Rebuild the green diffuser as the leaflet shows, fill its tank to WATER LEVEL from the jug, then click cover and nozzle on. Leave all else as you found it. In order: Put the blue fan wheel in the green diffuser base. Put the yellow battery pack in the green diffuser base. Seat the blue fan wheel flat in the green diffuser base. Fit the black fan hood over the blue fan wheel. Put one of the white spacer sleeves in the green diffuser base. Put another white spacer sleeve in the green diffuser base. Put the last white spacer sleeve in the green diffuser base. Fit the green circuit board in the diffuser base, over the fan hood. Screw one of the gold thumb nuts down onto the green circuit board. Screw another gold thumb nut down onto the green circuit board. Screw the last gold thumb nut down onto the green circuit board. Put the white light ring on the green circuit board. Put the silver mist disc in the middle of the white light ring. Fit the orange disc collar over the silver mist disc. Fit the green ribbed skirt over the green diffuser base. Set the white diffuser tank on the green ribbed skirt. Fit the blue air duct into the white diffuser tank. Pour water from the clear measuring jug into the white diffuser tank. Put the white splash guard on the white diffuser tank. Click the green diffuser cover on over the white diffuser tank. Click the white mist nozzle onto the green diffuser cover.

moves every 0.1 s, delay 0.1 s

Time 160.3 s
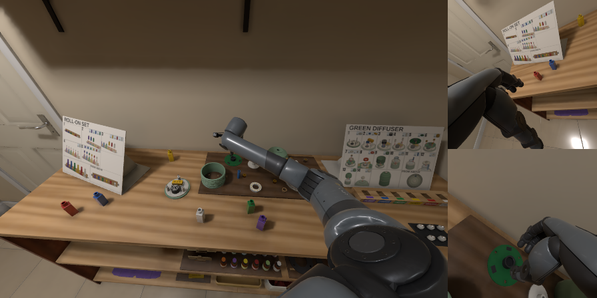C538 R513630413500600500509500600038t517520624i526574625m506574625r487540567e568591317 L363580267500600500542500409096t517513622i529394623m506393625r482393621e389592181 E475538

R504514503
hold
R500500499
hold
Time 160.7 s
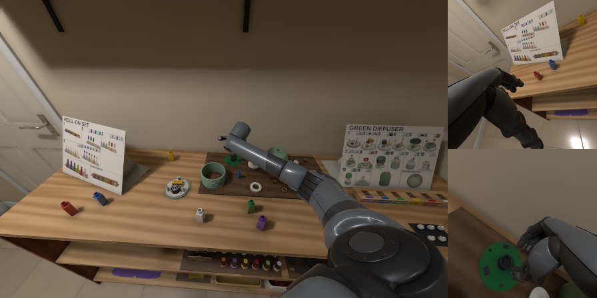C538 R515635415500600500508500600038t517519624i526574625m506574625r487540567e568591317 L363580267500600500542500409096t517513622i529394623m506393625r482393621e390592181 E475538

R499502500
R497506499
R494510499
R493517498
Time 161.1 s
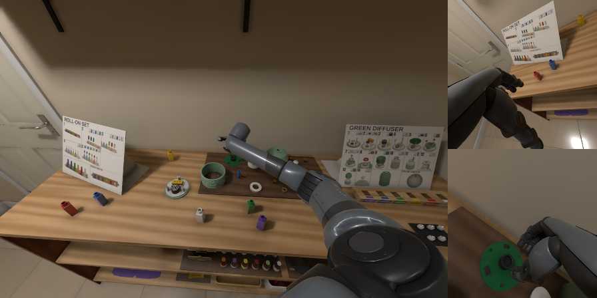C538 R514636415500600500509500600038t517519624i526574625m506574625r487540567e567592317 L363580267500600500542500409096t517513622i529394623m506393625r482393621e389592181 E475538

R494521498
R497521499
R499516500
R500509500
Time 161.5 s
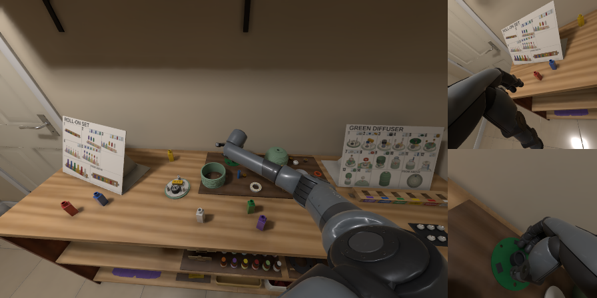C538 R512646414501600500509500600038t517519624i526574625m506574625r487540567e564595316 L363580267500600500542500409096t517513622i529394623m506393625r482393621e389592181 E475538

hold
Ri500501500
hold
hold
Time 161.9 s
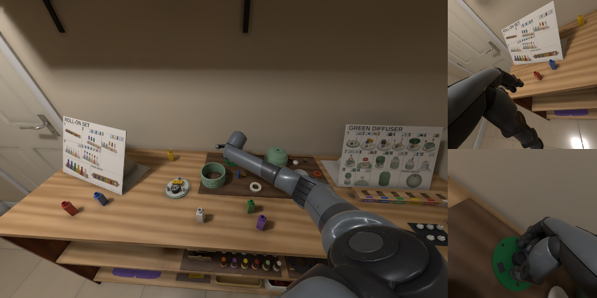C538 R512646415500600500509500600038t517520624i526574625m506573625r487540567e564595316 L363580268500600500542500409096t517513622i529394623m506393625r482393621e389593181 E475538

R500502499m500501500
R500500499
R500499500
hold
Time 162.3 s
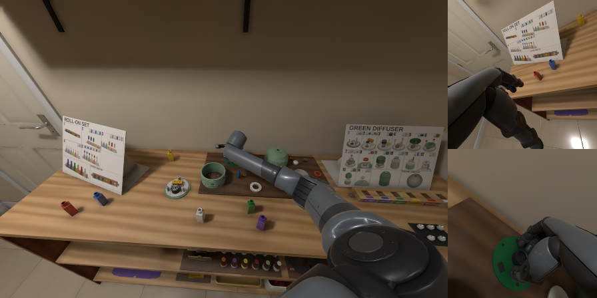C538 R512646414500600500509500600039t517519624i526574625m506574625r487540567e564595316 L363580267500600500542500409096t517513622i529394623m506393625r482393621e389592181 E475538

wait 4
R499499500
hold
hold
hold
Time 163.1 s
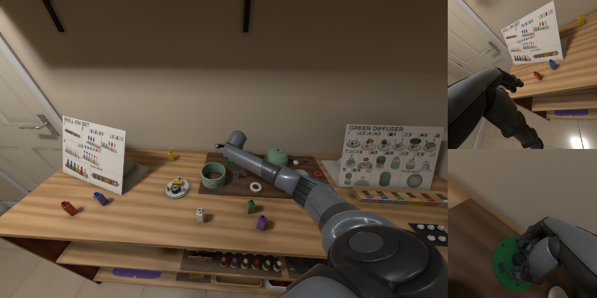C538 R512645414500600500509500600039t517519624i526574625m506574625r487540567e564595316 L363580267500600500542500409096t517513622i529394623m506393625r482393621e389592181 E475538

Rt500505500i500495500m500495500
hold
Rt500505500i500495500m500495500
Rt500505500i500495500m500495500
Rt500504500i500495500m500495500
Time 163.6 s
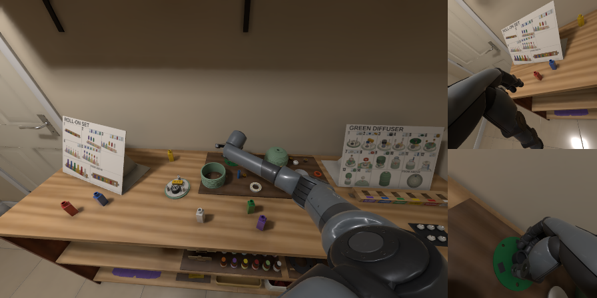C538 R512645414500600500509500600027t517525624i525568625m506568625r487540567e564595316 L363580267500600500542500409096t517513622i529394623m506393625r482393621e389592181 E475538

Rt500504500i500495500m500495500
Rt500501500i500499500m500499500
Rt500508498i500497499m500496498r500500499
Rt501516496i500494498m500493497r500500497
Rt502521493i499491497m500490496
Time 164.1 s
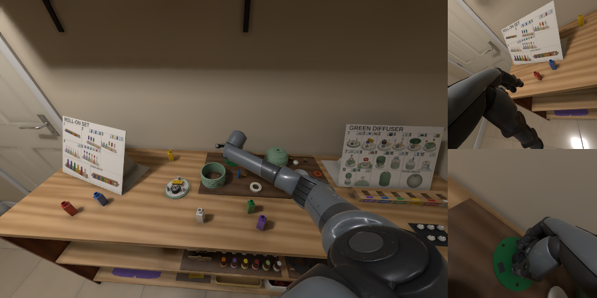C538 R512645414500600500509500600023t517526624i525566625m506566625r487540566e564595316 L363580267500600500542500409096t517513622i529394623m506393625r482393621e389592181 E475538

R501496500r500500497
R500488500t502520494i499490497m500489496r500500497
R497478498500499500500r500500497e506492504
R493467495500497500500t501518495r500500497e508489505
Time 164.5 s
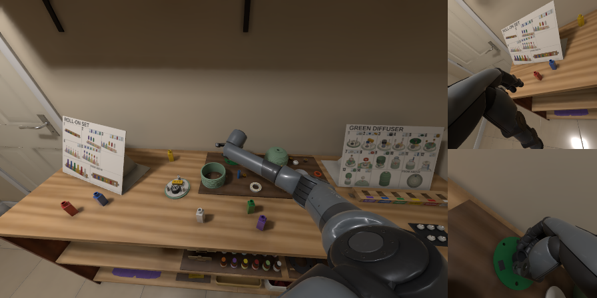C538 R512642414500600500508500600021t517528623i525565624m506566625r487540562e565593317 L363580267500600500542500409096t517513622i529394623m506393625r482393621e389592181 E475538

R485462489500495500500e506490504
R474465481499491500500r500500497
R465473475499488500500
R461482473500488500500
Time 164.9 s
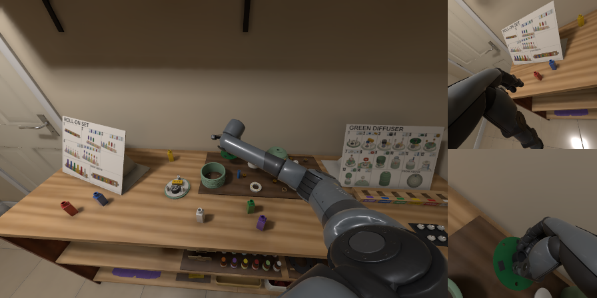C538 R503627408500600500498500600021t517528623i525565624m506566625r487540559e567590318 L363580267500600500542500409096t517513622i529394623m506393625r482393621e389592181 E475538

R458489471499487500500r500501499
R457494470499487500500
R457498469500488500500e489502502
R457499469500488501500r500501499
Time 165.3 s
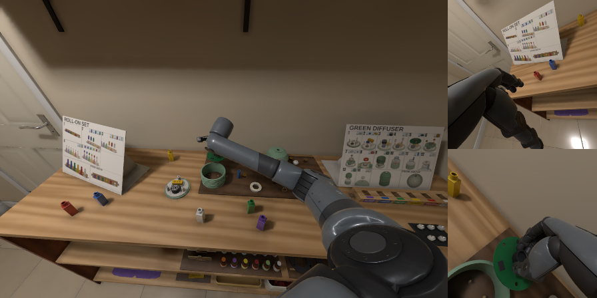C538 R487622396501600500481500598021t517528623i525565624m506566625r487541558e564592318 L363580267500600500542500409096t517513622i529394623m506393625r482393621e389592181 E475538

R457499469499487501500
R457501469499487500500
R457502470500488500500
R457503470500488500500
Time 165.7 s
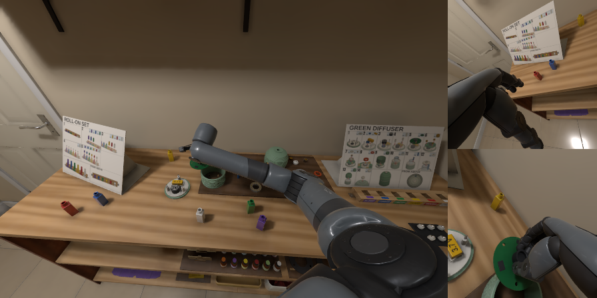C538 R465622381500600500460500592021t517528623i525565624m506566625r487542557e554594319 L363580267500600500542500409096t517513622i529394623m506393625r482393621e389592181 E475538

R459505470500488500500
R460508471500488501500
R467512476499490501500e483502499
R478515484499493500500
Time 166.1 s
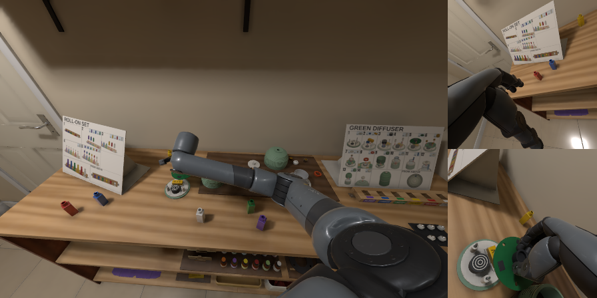C538 R449624369500600500446500584021t517528623i525565624m506566625r487542557e547595319 L363580267500600500542500409096t517513622i529394623m506393625r482393621e389592181 E475538

R488513491500496500500
R496507496
hold
R501500501500500501500
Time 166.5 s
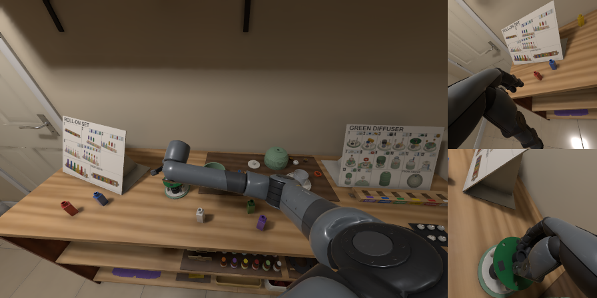C538 R442630364501600500440501580021t517528623i525565624m506566625r487542557e543596318 L363580267500600500542500409096t517513622i529394623m506393625r482393621e389592181 E475538

hold
hold
R500502499501498500500
R501505497502496500500
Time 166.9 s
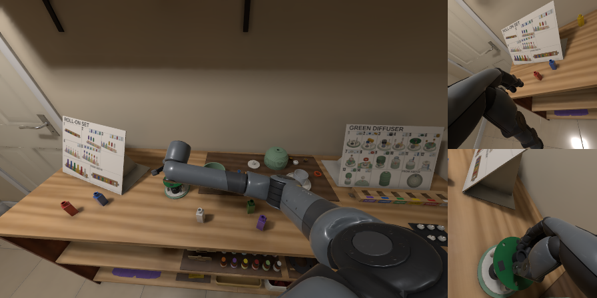C538 R442630365500600500440500580021t517528623i525565624m506566625r487542557e544596318 L363580267500600500542500409096t517513622i529394623m506393625r482393621e389592181 E475538

R501507498
R500507499500499501500
R500507500
R500506501
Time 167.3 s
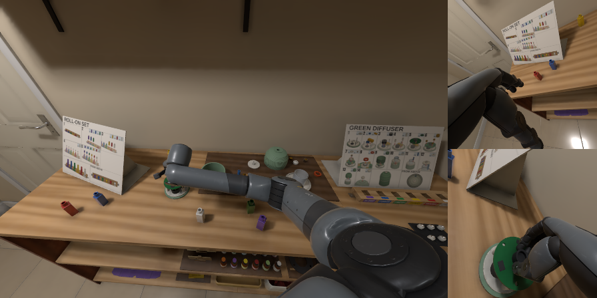C538 R443633364499600501437499578021t517528623i525565624m506566625r487542557e545598317 L363580267500600500542500409096t517513622i529394623m506393625r482393621e389592181 E475538

R500505501
R500505500
R500507500
R500509500
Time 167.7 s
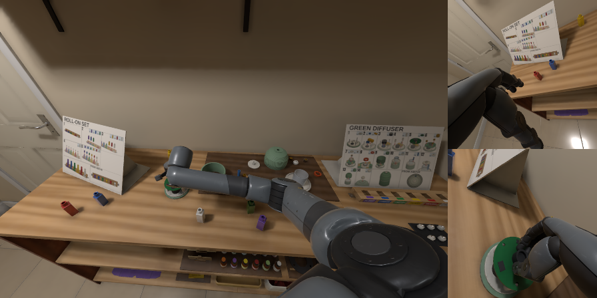C538 R443635364499600501437499578021t517528623i525565624m506566625r487542557e545598317 L363580267500600500542500409096t517513622i529394623m506393625r482393621e389592181 E475538

R500506500
hold
hold
hold
